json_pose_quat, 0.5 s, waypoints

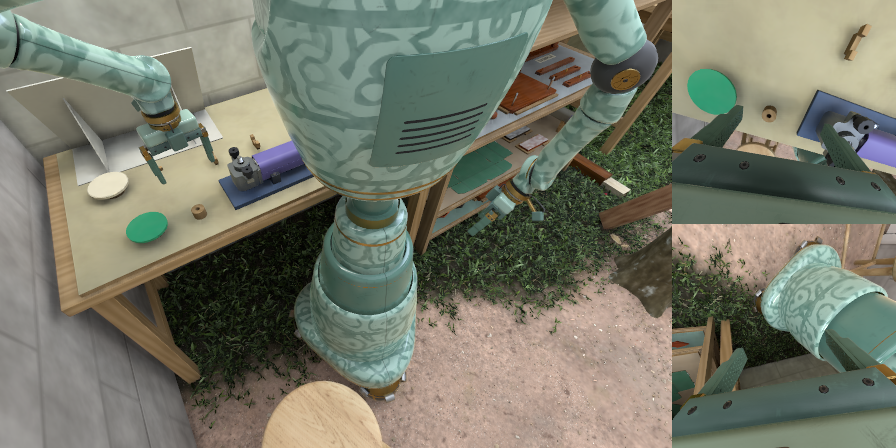R -23 -343 644, 11 44 -89, -53 78 32, 110. L 207 386 891, 0 0 -100, 33 -94 0, 109. Base. Camera -481 254 1408, 60 -21 -77, -34 -94 -1
{"right": {"position": [-0.023, -0.343, 0.644], "rotation": [0.117, -0.259, 0.937, 0.205], "gripper": 0.110}, "left": {"position": [0.207, 0.386, 0.891], "rotation": [0.001, 0.986, 0.167, 0.001], "gripper": 0.109}, "base": [0.000, 0.000, 0.000]}

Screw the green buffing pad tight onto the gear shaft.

{"left": {"position": [0.182, 0.436, 0.871], "rotation": [0.002, 0.896, 0.444, 0.001]}, "base": [0.000, 0.000, 0.001]}
